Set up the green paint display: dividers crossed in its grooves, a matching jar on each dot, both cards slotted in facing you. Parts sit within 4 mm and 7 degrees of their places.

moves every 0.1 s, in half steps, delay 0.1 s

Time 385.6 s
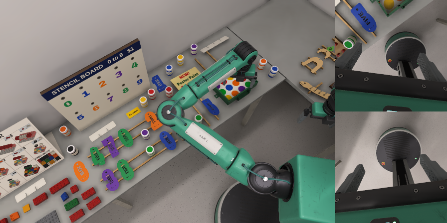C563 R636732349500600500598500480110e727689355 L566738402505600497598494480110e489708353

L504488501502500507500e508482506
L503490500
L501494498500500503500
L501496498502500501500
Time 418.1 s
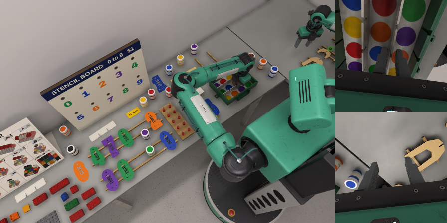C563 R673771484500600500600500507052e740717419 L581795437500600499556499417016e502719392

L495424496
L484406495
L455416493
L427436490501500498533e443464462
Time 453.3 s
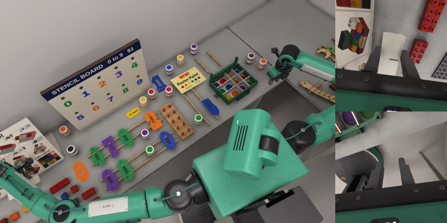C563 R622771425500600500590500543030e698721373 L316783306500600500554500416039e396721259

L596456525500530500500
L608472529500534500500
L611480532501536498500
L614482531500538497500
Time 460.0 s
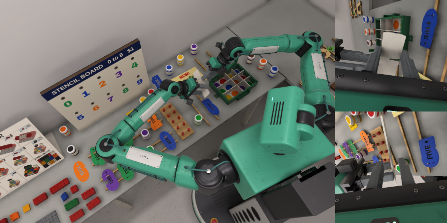C563 R531751422446582481577557527030e651724444 L530759410577557527446582481039e427727325

hold
R496506499499500502494
R490514497
R484522495
R483524492
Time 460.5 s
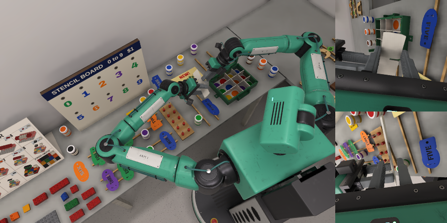C563 R530753422446582481577558527024e650725444 L530759410577557527446582481039e427727325

R488518493
R495508496
hold
hold
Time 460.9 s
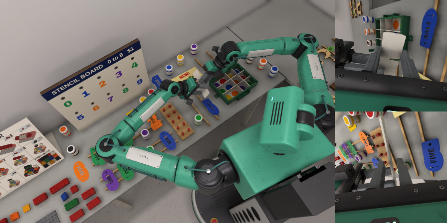C563 R527757421446582481577558527024e648727445 L530759410577557527446582481039e427727325

R501498498500500500476
hold
hold
hold
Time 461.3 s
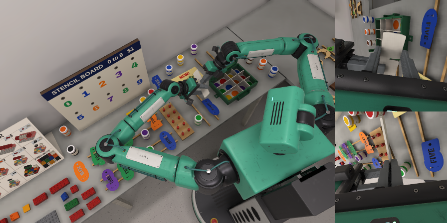C563 R527757421446582480577558527002e648727445 L530759410577557527446582481039e427727325

L501498498500500500513
hold
hold
hold
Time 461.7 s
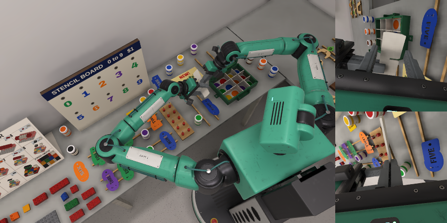C563 R527757421446582480577558527002e648727445 L530759410577557527446582481052e427727324

R506500499501500498500 L500496497
R519502504503498492500 L482484491
R534506511505494486500 L459474484498496499500
R553510520507490478500 L435478476496486492500e481500428
R568516523510486470500 L421490472494476485500e482504408
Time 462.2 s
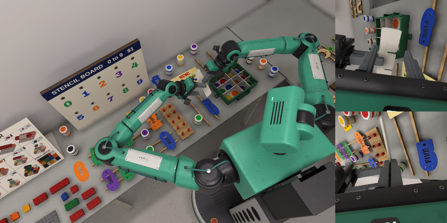C563 R532758422452586481580552531002e650724445 L524756408577557529447582479052e424727316

R575516527513484467500 L413500472490470483500e483504397
R577516528513484467500 L416506474490468483503
R575516529511484468500 L421508478490468483500
R575516529513484467500e507476498 L423510479490468483500
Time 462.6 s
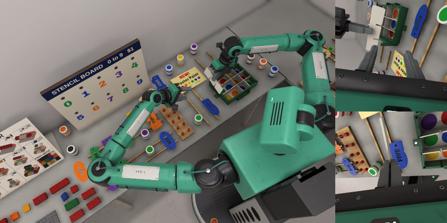C563 R545761428472595484585532542002e653721444 L508756403576550540462586466055e422728299

R577524531511484466500e512478497 L421510478490468483500e504498418
R574534528511486468500 L420510477492468481500e508494420
R559558522509490474500 L420510477492466481500e511492426
R540578513506492482500 L420512477489466482500e512492431
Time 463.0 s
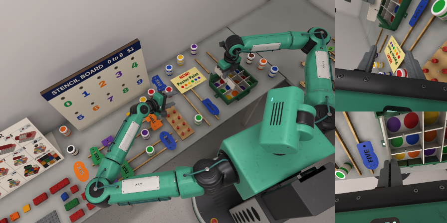C563 R562768435499600491584506554002e656718443 L489758398570543557486587452055e423727276

R520570507 L420510477490468483500e514490435
R506544502 L421508478490468483500
R503520500 L418510476490468483500
R502506497 L418510476490468483500
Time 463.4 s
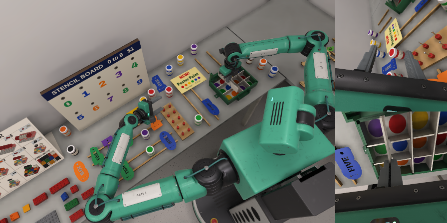C563 R566781436505600493583500556002e656722443 L471761394560539570510583445055e426724262

L418510476490466483500
L420510477490468483500
L418512476490468483500
L420512477490468483500
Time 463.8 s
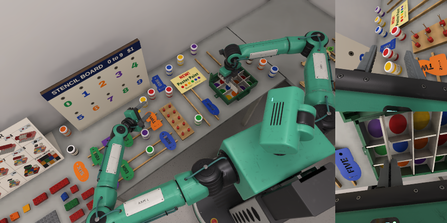C563 R566781436505600493583500556002e656722443 L453764389547537580534576445055e430721253

L418510476490466483500
L418510473490466483500
L418512473490466483500
L419512474492468481500
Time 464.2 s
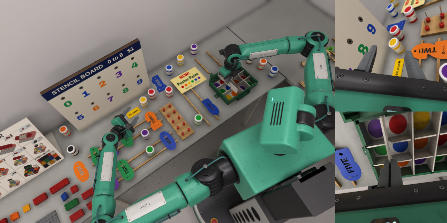C563 R566781436505600493583500556002e656722443 L435767383532538587557566451055e433718247

L416512474492468481500
L416512474490468483500
L419512474490466483500
L418512473490466483500
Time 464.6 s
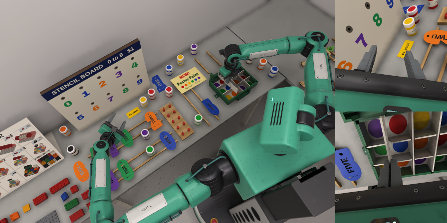C563 R566781436505600493583500556002e656722443 L417770378516541590575554462055e435716244

L419512471490466483500
L417512470490466483500
L417512470490468483500
L418512473490468483500
